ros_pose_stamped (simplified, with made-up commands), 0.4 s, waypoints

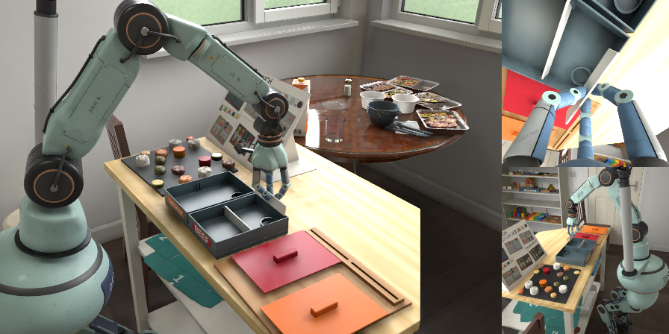R 465 59 103, 2 0 -100, 94 34 2, 10, tips 0 -7 146, 13 9 147, -14 8 146. Base. Camera 196 -1033 752, 18 88 -45, 98 -20 0
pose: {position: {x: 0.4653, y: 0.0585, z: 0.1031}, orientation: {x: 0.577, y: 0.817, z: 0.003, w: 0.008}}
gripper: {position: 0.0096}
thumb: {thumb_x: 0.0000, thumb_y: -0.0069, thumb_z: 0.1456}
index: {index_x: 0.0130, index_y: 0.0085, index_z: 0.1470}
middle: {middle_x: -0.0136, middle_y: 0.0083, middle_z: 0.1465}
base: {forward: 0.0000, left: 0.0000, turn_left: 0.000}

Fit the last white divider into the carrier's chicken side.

pose: {position: {x: 0.3536, y: 0.1735, z: 0.1008}, orientation: {x: 0.574, y: 0.819, z: 0.002, w: 0.002}}
gripper: {position: 0.0000}
thumb: {thumb_x: 0.0000, thumb_y: 0.0024, thumb_z: 0.1403}
index: {index_x: 0.0104, index_y: 0.0019, index_z: 0.1446}
middle: {middle_x: -0.0116, middle_y: 0.0011, middle_z: 0.1441}
base: {forward: -0.0001, left: -0.0001, turn_left: 0.000}
